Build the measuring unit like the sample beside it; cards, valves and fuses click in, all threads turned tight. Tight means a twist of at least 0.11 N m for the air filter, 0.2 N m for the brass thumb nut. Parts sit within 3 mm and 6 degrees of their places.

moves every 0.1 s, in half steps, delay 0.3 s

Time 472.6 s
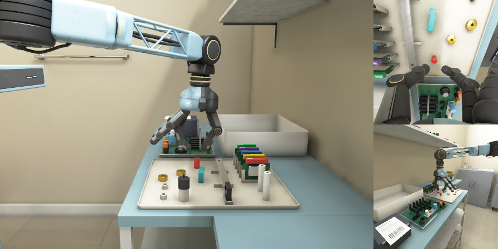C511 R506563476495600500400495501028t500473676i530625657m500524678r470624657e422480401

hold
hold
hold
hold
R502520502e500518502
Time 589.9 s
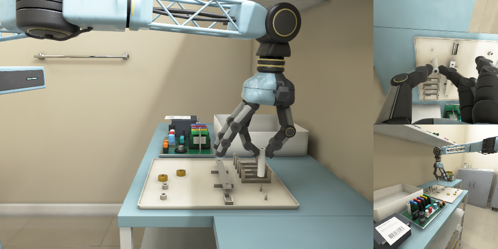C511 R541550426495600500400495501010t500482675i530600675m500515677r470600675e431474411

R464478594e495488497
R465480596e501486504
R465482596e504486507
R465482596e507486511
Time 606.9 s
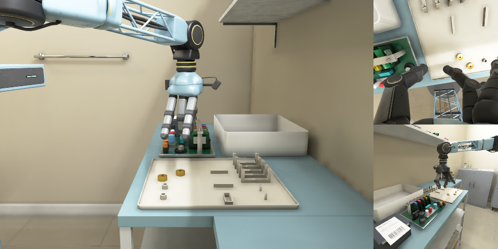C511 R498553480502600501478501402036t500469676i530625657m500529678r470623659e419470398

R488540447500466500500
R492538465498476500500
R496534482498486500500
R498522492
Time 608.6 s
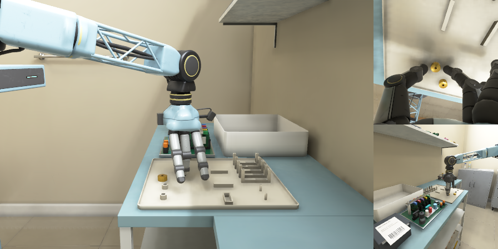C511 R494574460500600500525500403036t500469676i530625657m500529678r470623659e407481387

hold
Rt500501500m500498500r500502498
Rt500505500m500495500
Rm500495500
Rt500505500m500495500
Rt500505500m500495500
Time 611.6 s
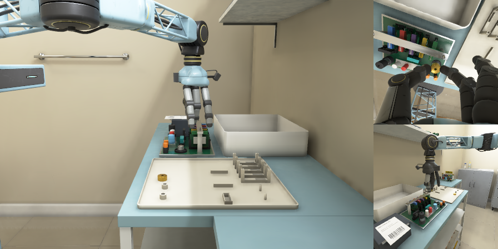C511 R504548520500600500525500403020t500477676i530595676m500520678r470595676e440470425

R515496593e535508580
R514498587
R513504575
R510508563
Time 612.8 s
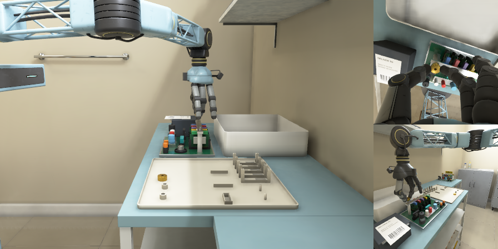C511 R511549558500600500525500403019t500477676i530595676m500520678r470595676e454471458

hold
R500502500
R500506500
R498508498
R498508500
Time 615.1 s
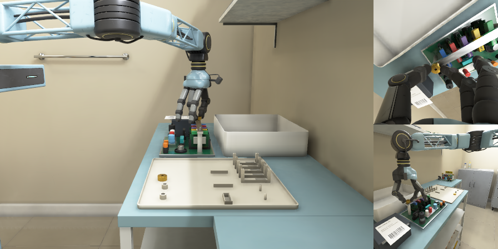C511 R511553558501600500436501423019t500477675i530595676m500520678r470595676e454472458

R498502500500584502500
R500502500500584500500
R500500500500584500500e500496502
R500502500500584500500
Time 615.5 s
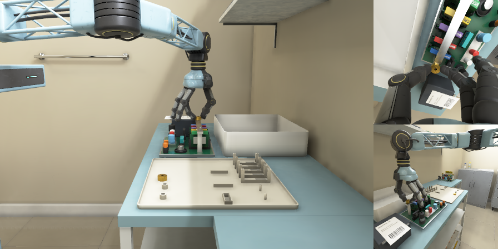C511 R511553558501600500401501483019t500477675i530595676m500520678r470595676e454471458

R500502500500582500500e500498502
R500500502500582500500
R500502502500584500500
R500502500500584500500e500498502
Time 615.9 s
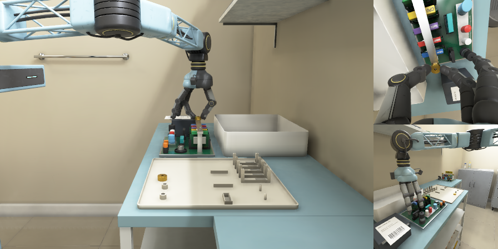C511 R511553558501600500407501538019t500477675i530595676m500520678r470595676e454470459

R500500500500582502500
R500502500500580502500
R500502500500574500500
R500500500500560500500e500500500
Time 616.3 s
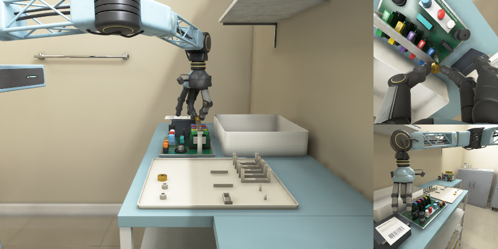C511 R511553558501600499454501589019t500477675i530595676m500520678r470595676e454469459

R500502500500534500500
R500502500
hold
hold
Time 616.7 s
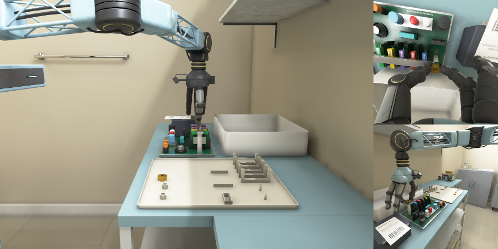C511 R511553558500600499498501600019t500477675i530595676m500520678r470595676e454468460

R500502500500496500500t500508498m500488496
R500500500500490500500t500502499m500496499
R500500500500472500500t500499500m500501500
R500498500500450500500
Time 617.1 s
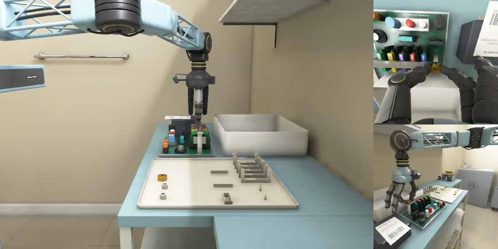C511 R511553558500600499503501600019t500477675i530595676m500520678r470595676e454468460

R500498500500432500500t500499500m500501500
R500498500500422500500e499510494
R500500500500418500500t500497500m500503500
R500500500500420500500t500496500
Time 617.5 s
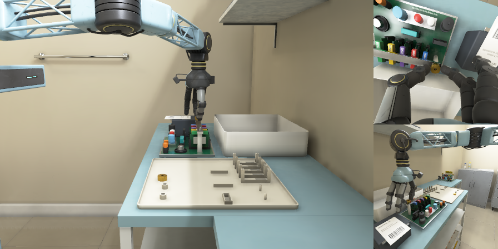C511 R511553558500600499470501595024t500475676i530595676m500522678r470595676e454468460

R500500500500420500500t500497500i500502499m500503500r500502499
R500500500502418500500t500499500i500516492m500502500r500514492e498508492
R500500500502418500500i500520488m500502500r500520489
R500500500500420500500i500520487r500518489
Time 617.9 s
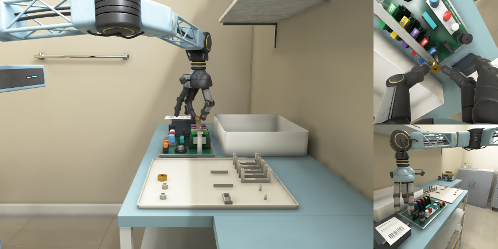C511 R511553558501600499421501561030t500472676i530595676m500525678r470595676e454469459

R500498500500420498500i500514489r500513491e500504498
R500500500500420500500i500510492r500511492
R500500498500420500500r500508494
R500498500500420500500i500505496e499506496
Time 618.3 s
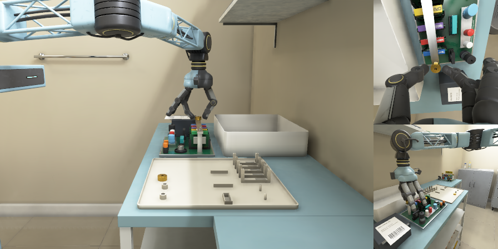C511 R511553558501600500400501504032t500472676i530620662m500526678r470616664e454471459

R500500500500418500500r500501499
R500500500500418500500
R500500500500420498500r500502498e499506496
R500498500500420498500
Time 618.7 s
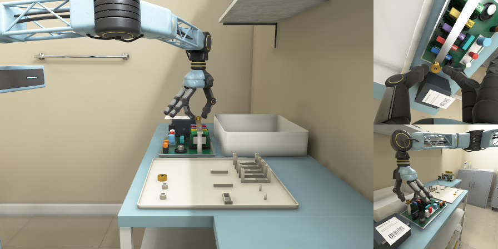C511 R511553558500600500416500446032t500472676i530624658m500527678r470623658e454472458

R500500498500420500500
R500500498500420500500e499508496
R500500500500424500500
R500500500500430500500
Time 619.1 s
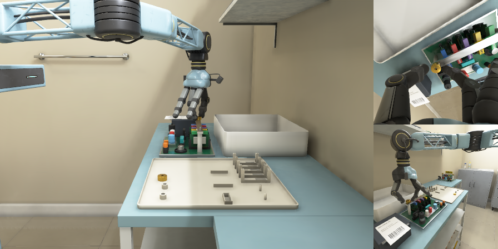C511 R511553558501600500455501411032t500472676i530625657m500527678r470623659e454472458

R500500500500450500500
R498500498500478500500
hold
R500500500
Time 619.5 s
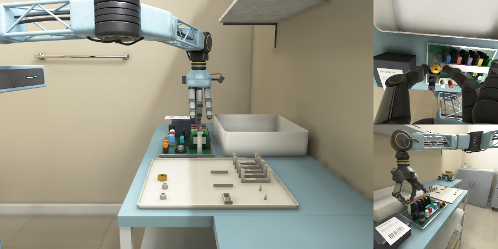C511 R511553558500600500507500400032t500472676i530625657m500527678r470623659e454473458

Rm500499500r500502498
R500500500500502500500t500504500m500495500
R500502500500506500500t500505500m500494500
Rm500494500
R500502500t500505500m500494500
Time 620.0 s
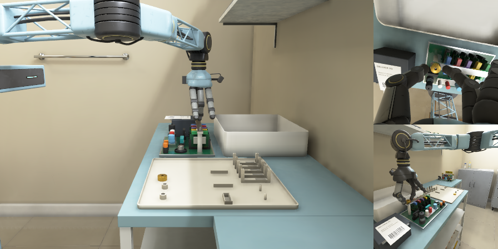C511 R511553558500600500512500401031t500472676i530625657m500526678r470622659e454473458

Rt500500501m500498499
Rt500504499i500498502m500492497r500502498
R500502500500516500500t500508497i500494505m500485494r500498502
R500500500500540500500t500512496i500493506m500481493r500494505
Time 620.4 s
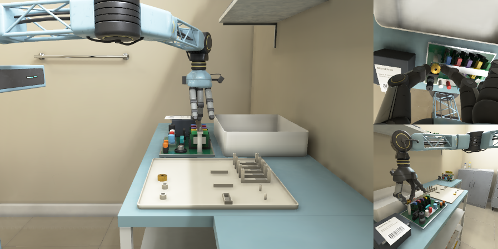C511 R511553558500600500510500400022t500476676i530625657m500521679r470622660e454473458

R498500500500562500500t500511496i500492506m500482493r500492506e500504498
R498500500500574500500t500511496i500492506m500482493r500492506
R500500500500580500500i500492506r500494504
R500500502500580500500i500492505
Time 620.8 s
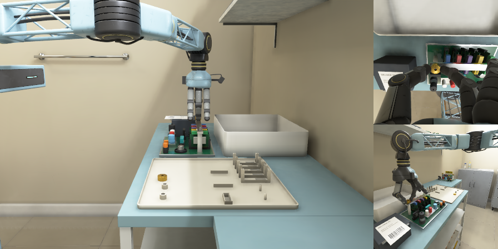C511 R511553558501600500483500401020t500477676i530618663m500520678r470615665e454473458

R500500502500580500500i500492505e500502502
R500500500500582500500i500492505r500503498
R500500500500582500500i500492505r500503498
R500500502500582500500
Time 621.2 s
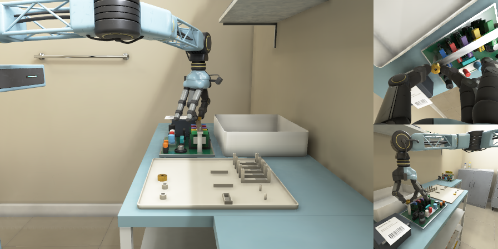C511 R511553558501600500436501423020t500477676i530608669m500520678r470605672e454472458

R500500502500580500500
R500500502500580500500e500502502
R500500502500582500500
R500500500500582500500
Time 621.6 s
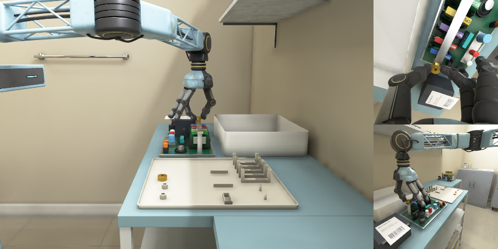C511 R511553558501600500402501481019t500477676i530600675m500520678r470605673e454471459

R500500502500580500500
R500500502500580500500e498496498
R500500500500582500500
R500500502500582500500
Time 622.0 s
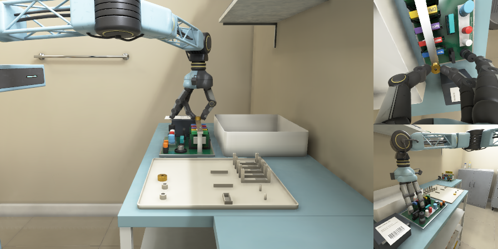C511 R511553558501600499409501541019t500477676i530600675m500520678r470604673e454470459

R500500502500580500500e500494502
R500500500500580500500
R502500500500580500500e500498500
R500500500500574500500
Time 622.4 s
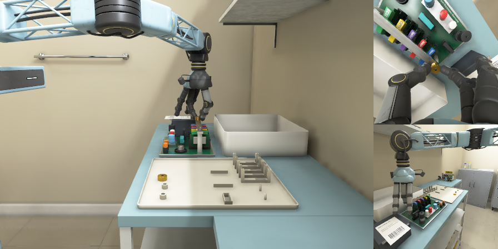C511 R511553558500600499443501582020t500477676i530600675m500520678r470604673e454469460

R500500500500560500500
R500500500500532500500
hold
hold
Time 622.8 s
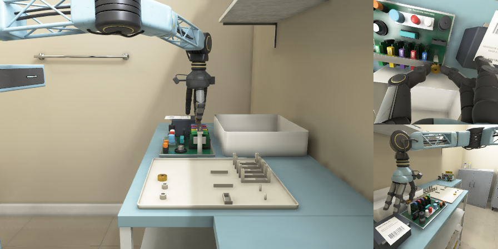C511 R511553558500600499500501600020t500477676i530600675m500520678r470604673e454468460

R500500500500498500500m500484494
R500500500500492500500t500505499m500493498r500501499
R500498500500472500500t500499500m500500501r500501500
R500496500500450500500m500501500e500504498
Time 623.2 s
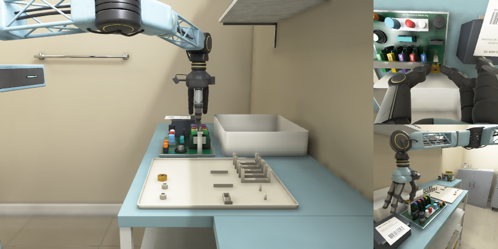C511 R511554558500600499504501600020t500477676i530600675m500520678r470604673e454468460

R500496500500432500500t500499500r500502499
R500498500500424500500m500500499
R500498500500420500500t500498499i500502499m500502499r500501500e499508496
R500500500500418500500t500496499m500504499r500501499
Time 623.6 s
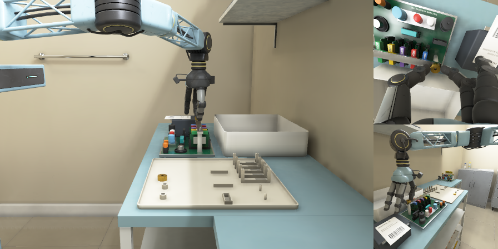C511 R511553558500600499478501597023t500475676i530600675m500522679r470604673e454468460

R500500500500418500500t500496500m500504500
R498500500500420500500t500498500i500510494r500508495e499506496
R498500500500420500500i500513491r500511493
R500500498500420500500i500513491r500517488
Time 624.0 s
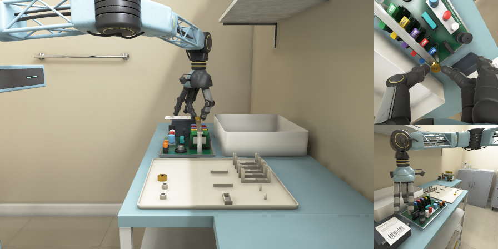C511 R511553558500600499421501562030t500472675i530601674m500525678r470602674e454469459

R500500500502420500500i500513491r500510492e499508494
R500500500502420500500i500511491r500506495
R502500500500420500500i500508493r500508493
R502498500500418498500e500504498
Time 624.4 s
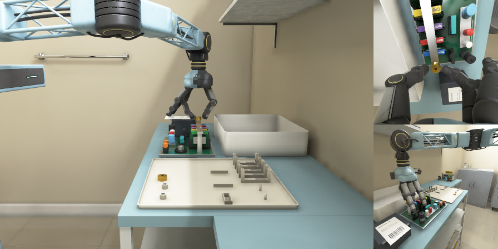C511 R511553558501600500401501514031t500472675i530614665m500526678r470615665e454470459

R498500500500418498500
R500500498500420500500i500501499
R500498500500420500500e500506498
R500500500500420500500
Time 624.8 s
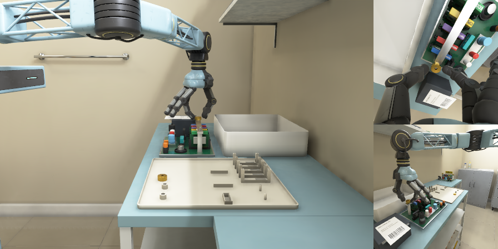C511 R511553558501600500415501447031t500472675i530624657m500526678r470624658e454472458

R500500498500420500500
R500498498500420500500
R500500500500422500500e500506498
R500500500500430500500
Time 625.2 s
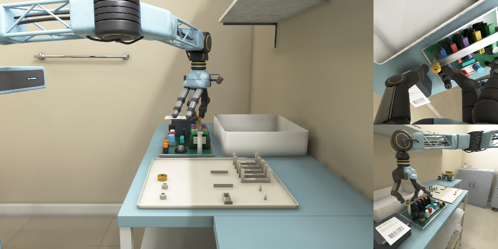C511 R511553558501600500453501412031t500472675i530624657m500526678r470624657e454473458

R500500500500452500500
R498500500500478500500
hold
hold
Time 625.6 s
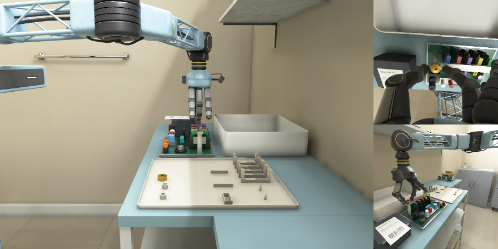C511 R511553558500600500506500400031t500472675i530624657m500526678r470624657e454473458

hold
R500502500500504500500t500503500m500497500
R500504500500506500500t500504500m500496500
Rm500495500
R500500498500502500500t500504500m500495500
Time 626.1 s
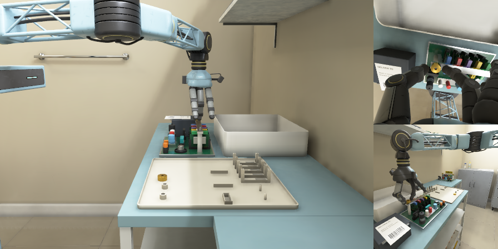C511 R511553558500600500511500401031t500472675i530624657m500526678r470624657e454473458

Rt500504500m500501500
R500500500500504500500t500499500m500499500
R500500500500526500500t500503499i500498502m500493498r500498501e500504498
R500500500500550500500t500507497i500495504m500486495r500493506
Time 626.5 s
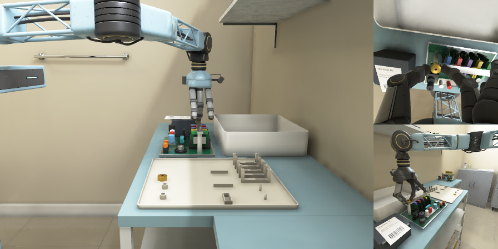C511 R511553558500600500508500400023t500476676i530624657m500522678r470624657e454473458

R500500500500566500500t500511496i500493506m500482493r500492506
R498500500500576500500i500492506m500484494r500492506e500496500
R498500500500580500500i500492506m500484494r500492506
R500500500500582500500i500492506r500492505e500500500
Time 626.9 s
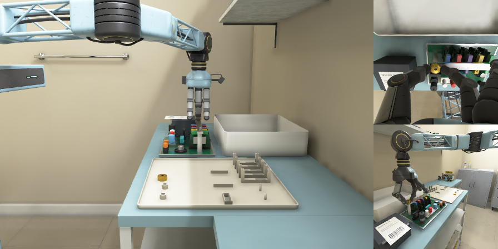C511 R511553558500600501483501402020t500477675i530621659m500520678r470620661e454473458

R500500500500582500500i500492505r500492505
R500500500500582500500i500492505r500492505
R500498500500580500500i500492505r500492505e500498502
R500500502500580500500i500492505r500492505
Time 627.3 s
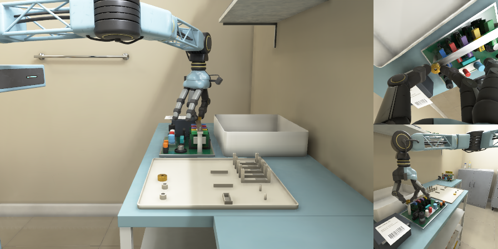C511 R511554558501600500430501429020t500477675i530612667m500520677r470610668e454473458

R500500500500582500500i500492504r500491504
R500498500500582500500i500492504
R500500502500580500500e501498504
R500500500500580500500
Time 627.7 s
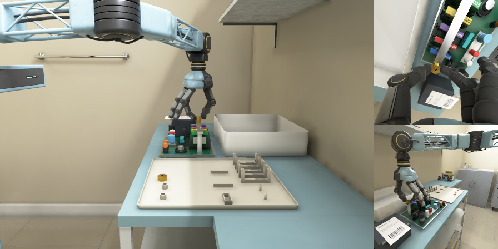C511 R511554558501600500402501482020t500477675i530602673m500520677r470600674e454471458

R500500500500580500500
R500500500500582500500e500496502
R500500500500582502500
R502500500500580502500
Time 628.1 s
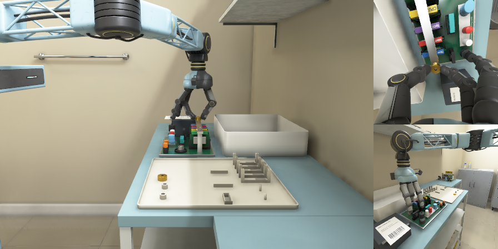C511 R511553558501600500409501541020t500477675i530595676m500520677r470595676e454470459

R500500500500580500500e500498502
R500500500500582500500
R500500500500578500500
R500500500500570500500
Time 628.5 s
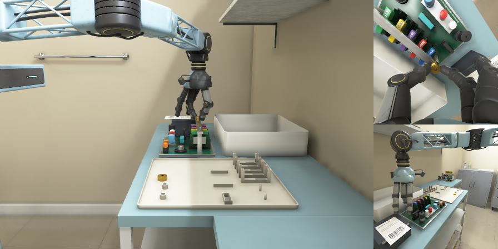C511 R511554558500600500442501582020t500477675i530595676m500520677r470595676e454469459

R500500500500548500500e500500500
R500500500500522500500
hold
hold
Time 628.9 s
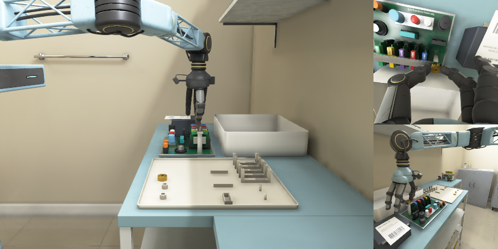C511 R511554558500600499501501600020t500477675i530595676m500520677r470595676e454468460

R500500500500496500500t500507498m500488496
R500498500500492500500t500502499m500497499
R500496500500472500500t500499500m500501500
R500496500500450500500
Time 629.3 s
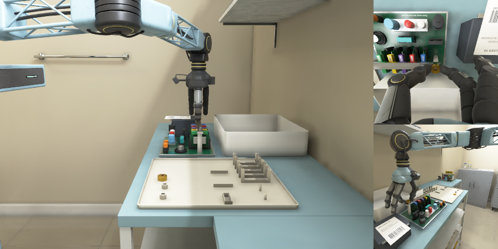C511 R511554558500600499506501600020t500477675i530595676m500520677r470595676e454468460

R500496500500432500500t500499500
R500498500500424500500t500499500m500501500e499508496
R500500500500420500500t500497500i500502499m500503500r500502499
R500500498500420500500
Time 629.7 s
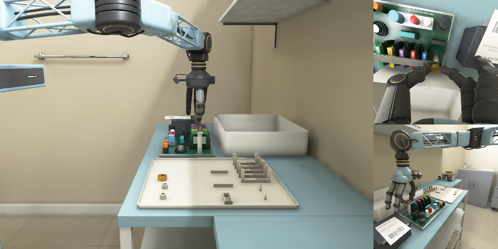C511 R511553558500600499486501599023t500476675i530595676m500522678r470595676e454468460

R500498500500420500500i500508496m500503500r500508496e499508496
R500500500500420500500i500516491r500515492
R500502500500418500500i500516490r500521487
R500500500500418500500t500499500i500516489m500501500r500518489
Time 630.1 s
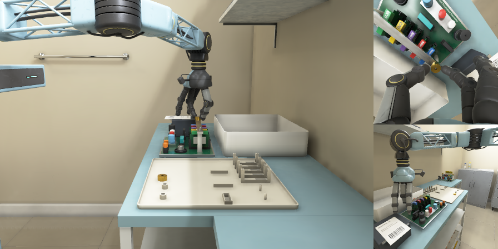C511 R511553558501600499433501574028t500473675i530596676m500524678r470596675e454469459

R498498500500420500500t500499501i500512491r500513491e499508496
R500500500500420500500i500509493r500507494
R500500500500420500500i500506495r500503497
R500498500500420500500i500504497r500502498
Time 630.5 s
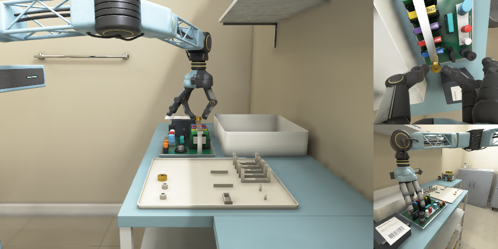C511 R511553558501600500401501515031t500472675i530616664m500526678r470619662e454471459

R500498500500418500500r500505496e500508498
R500500498500418500500
R500502498500420500500r500503497
R500500500500420500500
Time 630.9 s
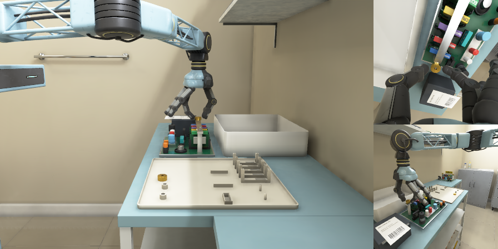C511 R511553558500600500410500456032t500471676i530624657m500526678r470621660e454472459

R500500500500420500500e500508498
R500500500502420500500
R500500500502424500500
R500498500500430498500
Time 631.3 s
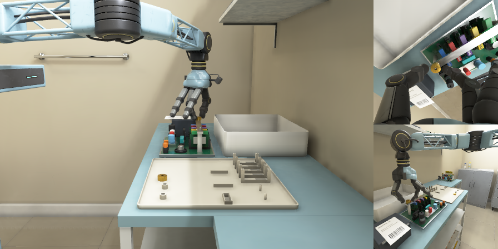C511 R511553558500600500452500412032t500471676i530625657m500526678r470625657e454473458

R498500500500450498500
R498500498500478500500
R500500498
hold
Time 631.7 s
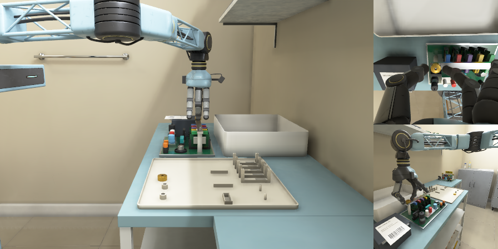C511 R511553558501600500504500400032t500471676i530625657m500526678r470625657e454473458

Rt500501500
R500502500500502500500t500505500m500496500
R500502500500506500500t500506500m500495500
R500502500t500506500m500495500
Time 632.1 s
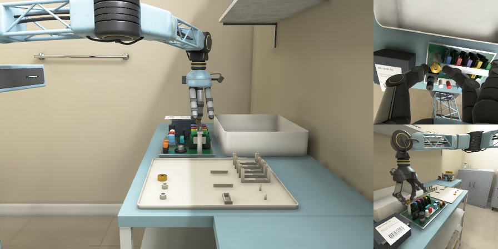C511 R511553558500600500509500400032t500471676i530625657m500526678r470625657e454473458

Rt500506500m500495500
Rt500502499m500498499
Rt500505498i500497503m500492497r500496503
R500500498500516500500t500509496i500493506m500485494r500493506e500506498
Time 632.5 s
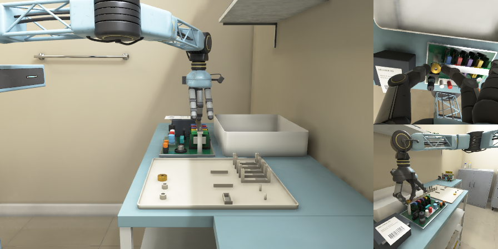C511 R511553558500600500506500400023t500476676i530625657m500523678r470625657e454473458

R500500498500540500500t500512495i500493506m500482493r500493506
R500500500500562500500t500511496i500492506m500484494r500492506
R500500500500574500500t500512496i500492506m500483494r500492506e500498500
R500500500500580500500i500492506r500492506
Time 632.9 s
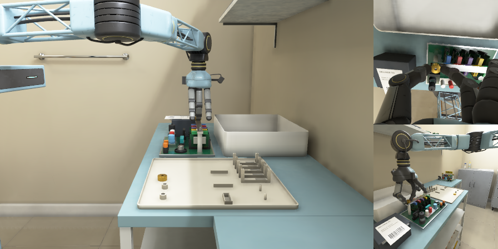C511 R511553558501600500493501400020t500478676i530619662m500521677r470619661e454474458

R500500500500582500500i500492505r500492505
R500500500500582500500i500492505r500492505e500496502
R500500500500580500500i500493504r500492505
R500500500500580502500t500511496i500493504r500492505e500500502
